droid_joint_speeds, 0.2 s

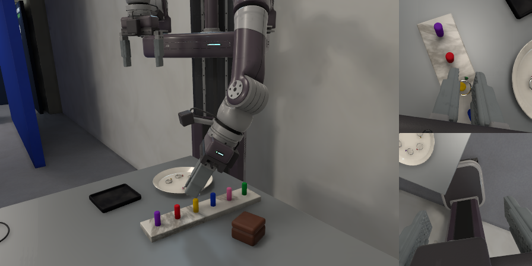R joints -20 5 34 114 0 28 20, 340 -87 314, 0 0 -100, 0 -100 0, 94. L joints 8 84 10 53 51 39 59, 586 149 71, 17 -47 -87, -94 -34 0, 19. Torso joints 928. Camera 1125 357 366, -90 -32 -29, -33 94 -3

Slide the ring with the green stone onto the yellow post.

[0.00, 0.00, 0.00, 0.00, 0.00, 0.00, 0.00, 0.00, 0.00, 0.14, -0.06, -0.13, -0.05, 0.03, 0.06, 0.88, 0.000]
